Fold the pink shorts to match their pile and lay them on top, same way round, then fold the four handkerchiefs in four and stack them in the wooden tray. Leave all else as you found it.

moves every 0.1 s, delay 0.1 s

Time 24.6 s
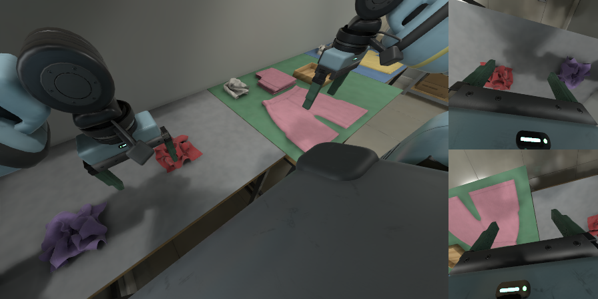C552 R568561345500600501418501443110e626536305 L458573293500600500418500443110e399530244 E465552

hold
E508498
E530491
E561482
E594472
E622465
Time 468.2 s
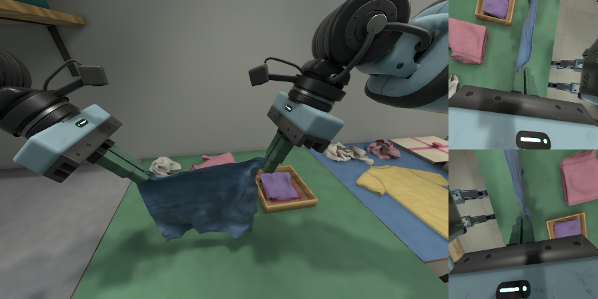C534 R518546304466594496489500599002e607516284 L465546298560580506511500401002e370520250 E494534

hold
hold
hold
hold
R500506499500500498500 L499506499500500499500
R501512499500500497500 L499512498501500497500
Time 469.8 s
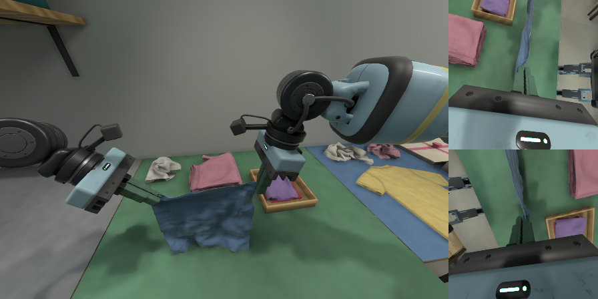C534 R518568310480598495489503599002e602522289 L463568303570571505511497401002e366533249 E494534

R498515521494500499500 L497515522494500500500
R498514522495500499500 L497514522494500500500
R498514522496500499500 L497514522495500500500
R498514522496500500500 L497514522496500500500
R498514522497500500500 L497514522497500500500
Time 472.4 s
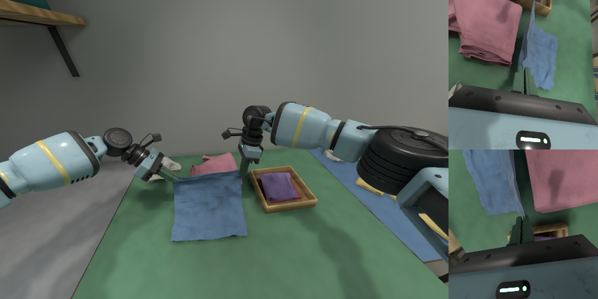C534 R513595351481597486489512599002e576539301 L459595344571571499511488401002e388549274 E494534

R501500496508501500500 L500500496508501502500
R501500495509500501500 L500500495509500502500e488494491
R501499494509500501500 L500499494509500502500
R501499493508500501500 L500499493508500502500
R501499493508500501500 L500499493508500502500
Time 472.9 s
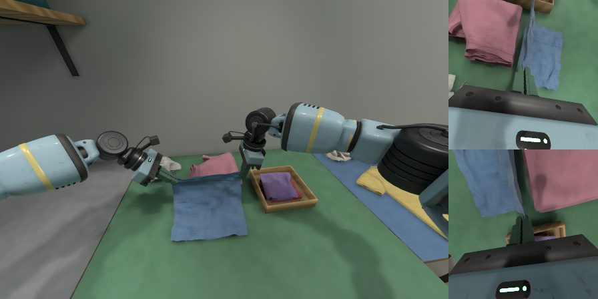C534 R513595348480598501489497599002e585537299 L459595342568572509511502401002e382546270 E494534

R501500492509500501500e516493494 L500500493509501502500
R501500492509500501500e515493494 L500500492509501502500
R501499491508500501500e514494494 L501500491508500501500
R501501491508500501500 L501501491508500502500
R500502490509500501500 L500503491508500503500
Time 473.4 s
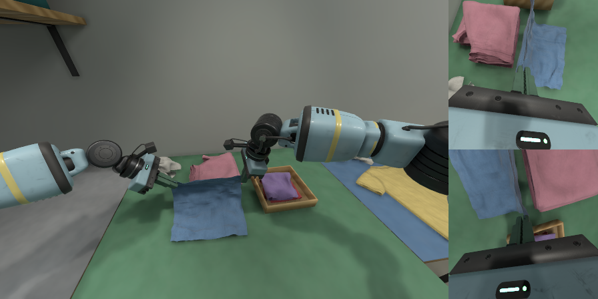C534 R514595344478596516490482598002e592534296 L459595338566572520510518402002e377545265 E494534

R501506488508500501500 L501506489508500503500
R502508487508500502500 L501507488508499503500
R501510487508500502500 L501509487508499503500
R501512486508500501500 L501511486508500503500
R501512486508500501500 L501512486508500503500e495495493
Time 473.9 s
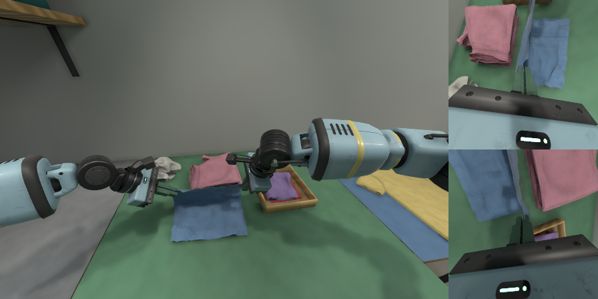C534 R514598337475592531491466594002e599535294 L460598332562572532510533406002e372544260 E494534

R501512486508500502500 L501511486508499503500
R502511485508500502500 L502510485507499503500
R502512484507500501500 L502512484506499503500
R501512484506500501500 L501513485506499504500
R501513484506500501500 L501513485506499504500
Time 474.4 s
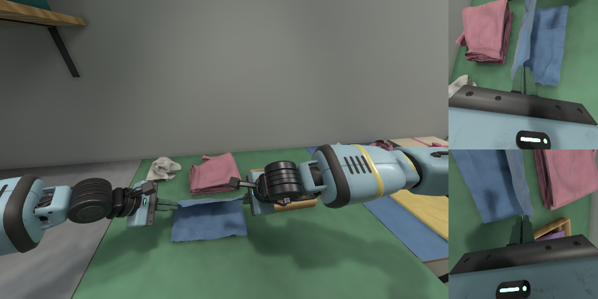C534 R515605329473586544492453588002e603539292 L461605324558570542508546412002e369544256 E494534

R501514484506500501500e504510499 L501513485506499503500e494523490
R501514484506499502500 L501513484506499503500e494529488
R501514484505499502500 L501514484506499503500e495528488
R502513484505500501500 L501513485506498503500e498527489
R501513485504499501500 L501512487505498503500e498525489
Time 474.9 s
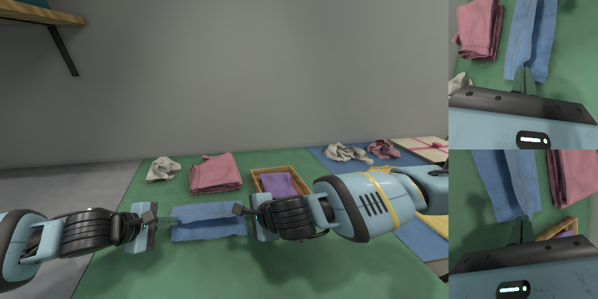C534 R515612320470580552493444582002e606546291 L461612315553568551507556417002e367555250 E494534

R501512487503499502500 L501512488503498503500e500523491
R501510490502499502500 L501510491502498503500e501518494
R501508493502499501500 L501508493e501513495
L500504496501499501500
hold
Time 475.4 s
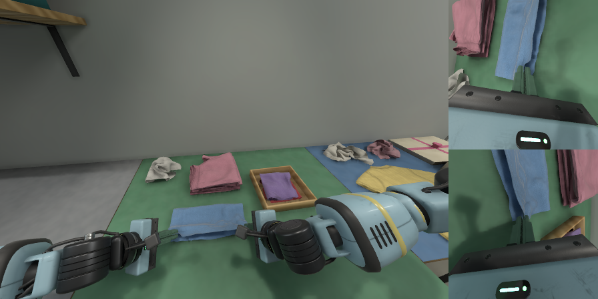C534 R516618314467576556493439579002e607552290 L462618309548568556507561421002e366566246 E494534

R501500500
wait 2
R500500500
R500501500 L500501500
R500503500 L500503500
R500504500500500500511 L500504500500500500511e500506498
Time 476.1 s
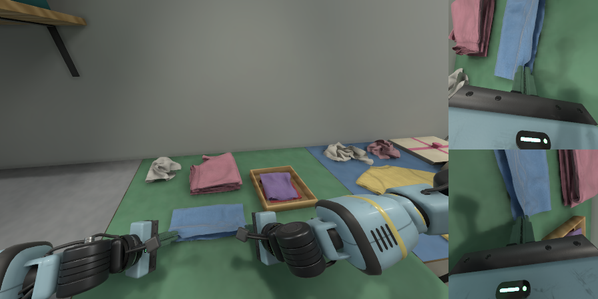C534 R516618314467576556493439579002e607553289 L462618309548567557507561421002e366567246 E494534

hold
R500500500
L500499500
hold
hold
R502499500 L497499499
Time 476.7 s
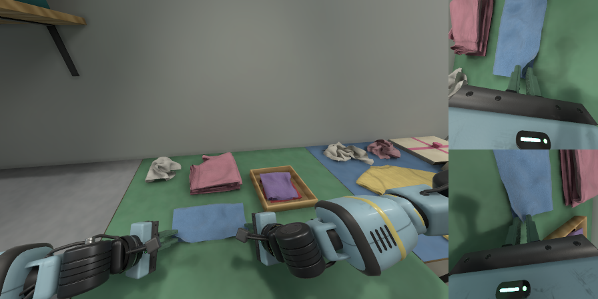C534 R516619314467576556493439579013e607553289 L462619309548567557507561421013e367568245 E494534

R507497500 L493498498
R510495501 L489496498e494499488
R511493501 L488494498e493500485
R511491502 L486492497e493499483
R511488503 L485490498e492495484
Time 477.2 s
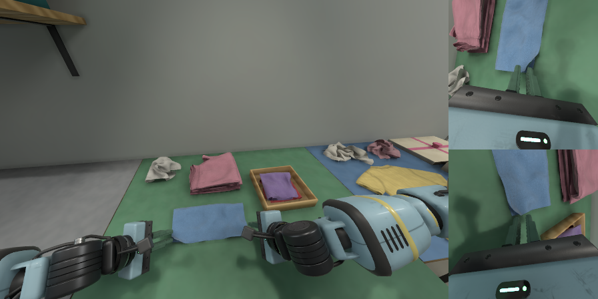C534 R520617314467576556493439579013e611551287 L458617308548567557507561421013e364567241 E494534

R509487503499502501500 L486489499500501502500
R505488504496504501500 L490488501499502504500
R501488505493506502500 L492486504498502505500
R500486506491509503500 L490485505497503507500
R501485505490511503500 L489483506496504509500
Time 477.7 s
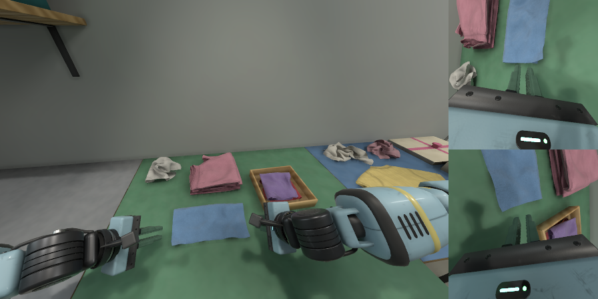C534 R523611316469578554498443582013e615546284 L451611308546570555503560420013e361563237 E494534

R500486505489511503500e496485503 L489481507496504509500
R500489505488512503500e494485504 L490482508497505510500
R499492505489514503500 L491484508498508511500
R499495505491515502500 L492486508499510511500
R499496506492515502500 L493486509500510511500
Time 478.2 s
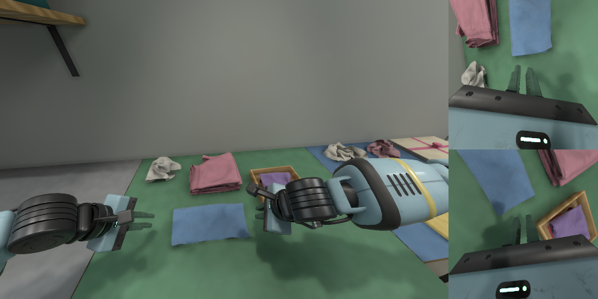C534 R523604319475587543521462590013e612540286 L446602312537581546484555418013e362555242 E494534

R498496505491515502500 L493487510500511511500
R498497504491515502500 L493488511500511511500
R497497504492515501500 L493489511500510511500
R497497505492515501500 L493489511500510511500e508488514
R496498504491515502500 L493489512501511511500
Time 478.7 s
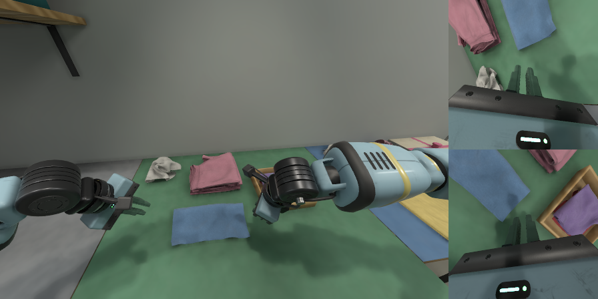C534 R522602321483593534547478585013e607539289 L442595317528587540457548424013e365551248 E494534

R496499503491515502500 L494490512501511511500
R496500503492515501500 L494491512500511511500
R496500503492515501500 L493491512500511511500
R496501502492515501505e490496505 L493492512500512511504
R496501502494516500500e487497506 L494492513499513510500
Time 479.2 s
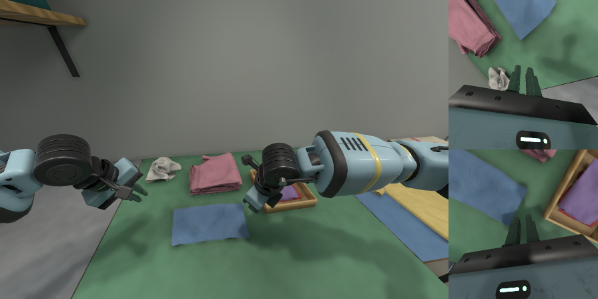C534 R520602323488597522570493571013e602539293 L438590324518592536433538436013e369546255 E494534

R496502503495516499505e488501506 L495492513499514510500
R496505502495517499500e487501506 L494493513500514510500
R495506502495517499503e487503506 L494493513500514510506
R495506502494516498500e486503506 L494493514499514510500
R495508502494516498504 L494494515499514510500
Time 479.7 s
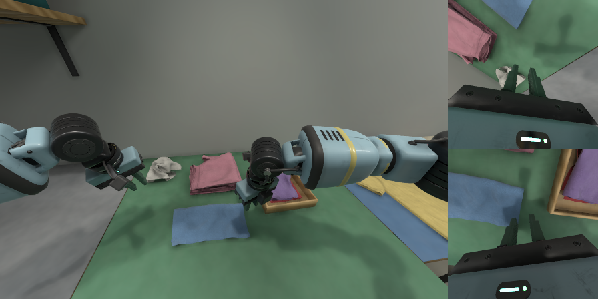C534 R518603324494599514589499547024e595539296 L435585330508595532413522456023e374542261 E494534

R494509502495516499500 L494494515500514510500
R494510500495516499500 L494495514500514509500
R494509500495515499500 L495495513499513508500
R495508500496512499504 L496497511499510507506
R496506500497509499500 L496498509500508506500
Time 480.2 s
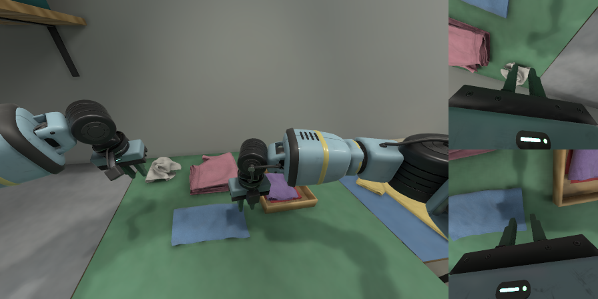C534 R514608325499600503598500518028e588542299 L432582338500596529402506481023e379539266 E494534

R498504500498506500500 L498499506500506504500
R499502500
hold
hold
hold
hold
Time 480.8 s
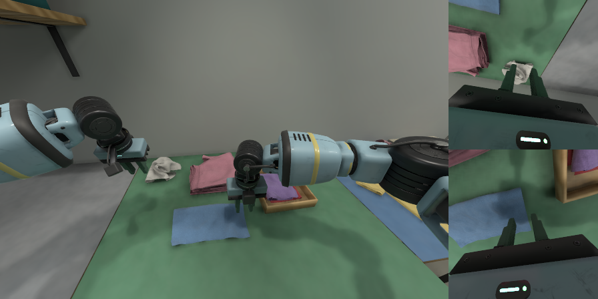C534 R513610325499600500600501509032e586543299 L431582341497596529401500489029e381538268 E494534

R499503499
R498507498500500501500
R498511497500499502500
R498513498500499503500
R498515498500499503500
R498516498500499503500
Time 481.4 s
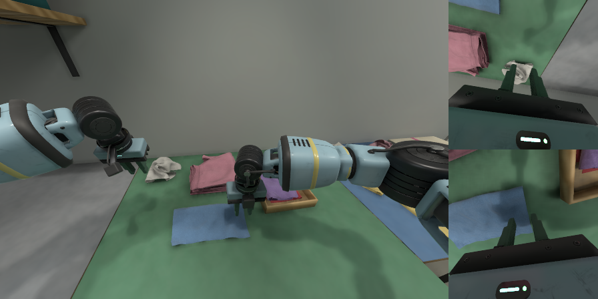C534 R512614324497600500599503510032e586546299 L431582341497596529401500489029e381538268 E494534

R498515498500499503500
R499515499
R500512500
R500508500
R500503500
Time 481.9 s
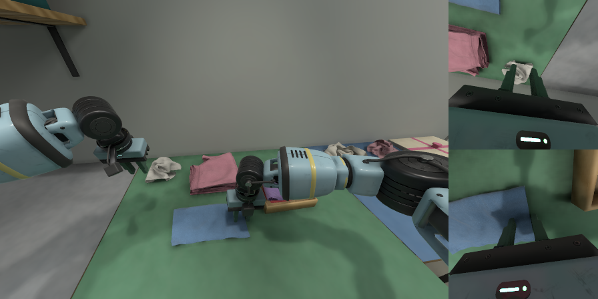C534 R512622324493600500599507511032e587551299 L431582341497596529401500489029e381538268 E494534

hold
hold
R499502500499500500497
R498502500499500501493
R496501500500500501500
R496501500500500501494
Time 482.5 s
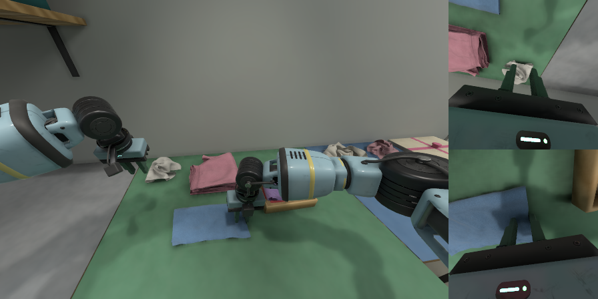C534 R512623324493600499599507511026e587551299 L431582341497596529401500489029e381538268 E494534

R496501499
R497501500500500500496
hold
R498501500500500500497
R498501500
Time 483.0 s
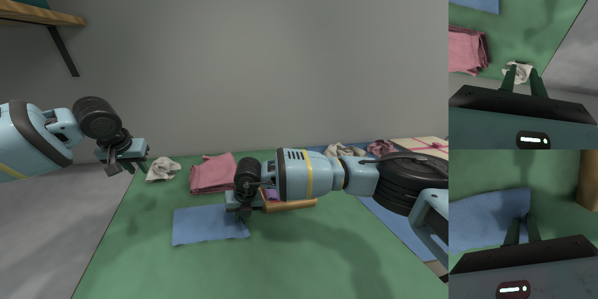C534 R510623324493600499599507511016e586551299 L431582341497596529401500489029e381538268 E494534

R498501500500500500496
R497501499
R498501499500500500497
R498501500
R498501500500500500503
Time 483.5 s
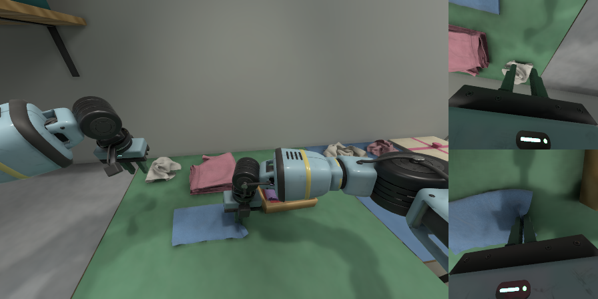C534 R509623323493600500599507511005e585552299 L431582341497596529401500489029e381538268 E494534

R499501500500500500495e497497501
hold
hold
L500500500
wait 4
R498495500500500498500
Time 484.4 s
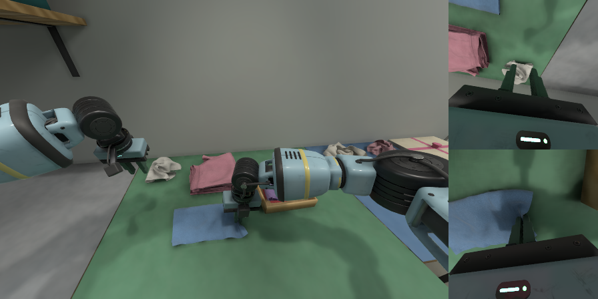C534 R508623323493600500599507511003e584551300 L431582341497596529401500489029e381538268 E494534

R495487500500500496500
R492478500500500496500
R490474499500500495500
R487471499
R485470499
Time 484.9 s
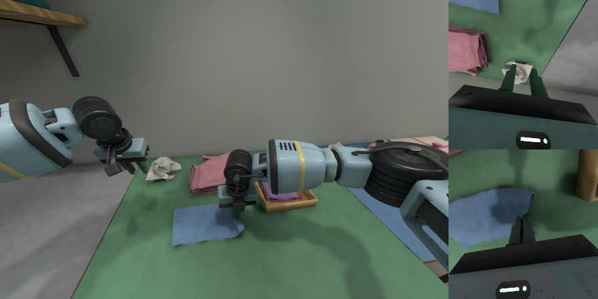C534 R505615323499600500599501511003e579546301 L431582341497596529401500489029e381538268 E494534

R484469499
R484469498
R485469499
R486468499
R486467499
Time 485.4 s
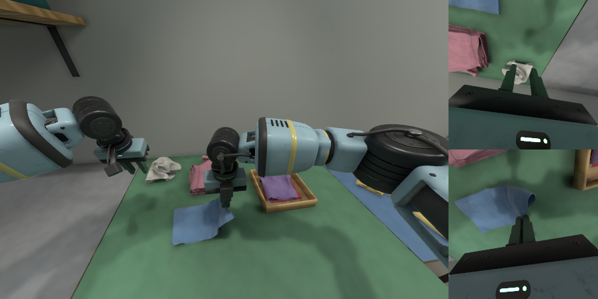C534 R497598322500600500599500511003e572538302 L431582341497596529401500489029e381538268 E494534

R487468499e487480498 Le500499500
R489467499
R491467499
R493466500
R494466500
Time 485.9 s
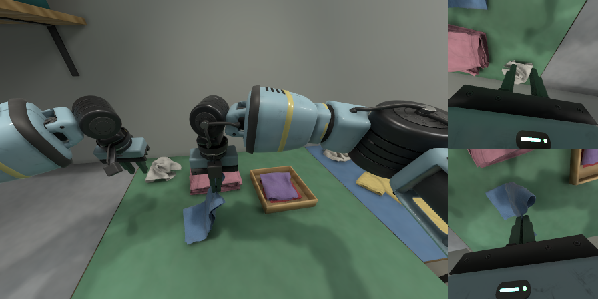C534 R491580321500600500599500511003e566528301 L431581341497596529401500489029e381538268 E494534

R496465500
R497465500
R499467501
R502468502
R509470504
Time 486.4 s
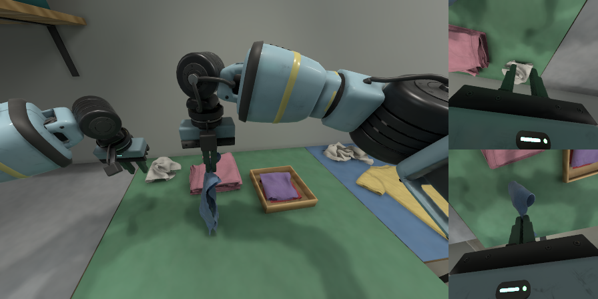C534 R489561321500600500599500511003e562519298 L431581341497596529401500489029e381538268 E494534

R515471505500499500500
R519474505
R521479505500499500500
R519484505
R515488504
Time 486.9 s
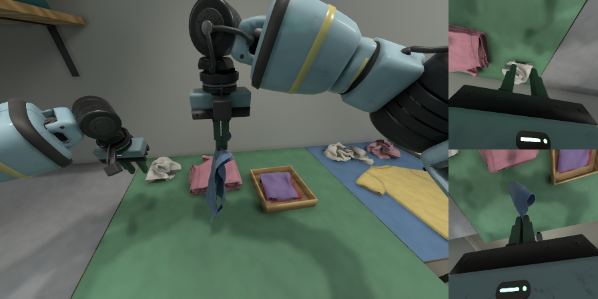C534 R497547324500600500599500513003e566513296 L431581341497596529401500489029e381538268 E494534

R508494502
hold
R500500500
hold
hold
